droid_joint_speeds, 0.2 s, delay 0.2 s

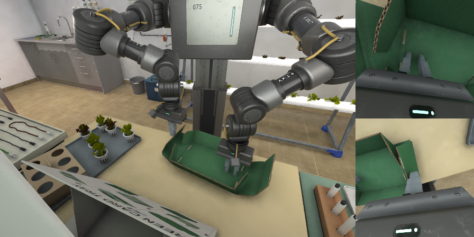R joints 88 15 -117 117 -66 -14 30, 392 -126 95, 0 0 -100, -35 -94 0, 0. L joints 77 12 -115 87 -62 -11 -35, 479 115 15, 0 0 -100, -35 -94 0, 20. Torso joints 823. Base. Camera 926 27 533, -81 -20 -55, -21 98 -4

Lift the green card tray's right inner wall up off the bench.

[-0.02, -0.24, 0.07, -0.31, -0.03, 0.12, -0.03, 1.00, 0.00, 0.00, 0.00, 0.00, 0.00, 0.00, 0.00, 0.82, 0.000, 0.000, 0.000, 0.00]
